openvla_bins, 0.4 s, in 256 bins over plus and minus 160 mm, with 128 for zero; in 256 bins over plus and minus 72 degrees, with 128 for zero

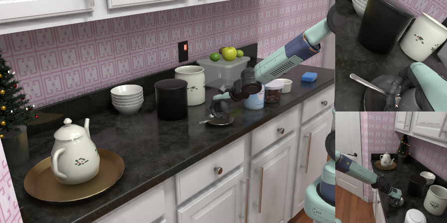R 200 30 1392, -15 90 41, -50 -43 76, 0, tips 17 37 106, 19 52 108, 7 44 65, -10 42 58, -22 41 53. Camera 583, -5 -92 -38

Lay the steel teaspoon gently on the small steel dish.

128 130 128 128 128 128 1 128 128 128 128 128 128 128 128 128 128 128 128 128 128 128
